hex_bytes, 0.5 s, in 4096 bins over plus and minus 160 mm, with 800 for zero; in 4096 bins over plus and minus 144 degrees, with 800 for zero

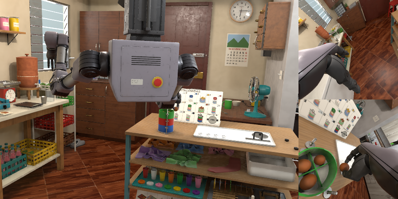R 206 385 1876, 22 95 -22, 85 -7 53, 11, tips 15 27 124, 22 64 126, 5 44 67, -12 41 60, -27 39 54. L -575 143 1688, 0 100 0, 22 0 -98, 96, tips 15 12 123, 26 -105 124, 5 -106 125, -16 -106 122, -40 -102 103. Base. Camera 1357, 1 18 98, 100 -4 0

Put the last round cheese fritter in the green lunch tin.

95C6DA7FA800800800FFF80080F7FF7F27F17F680080D7F47FE80C7F47FD7FF7F4800800800800800800000800800800800800800800800800800800800800800800800800800
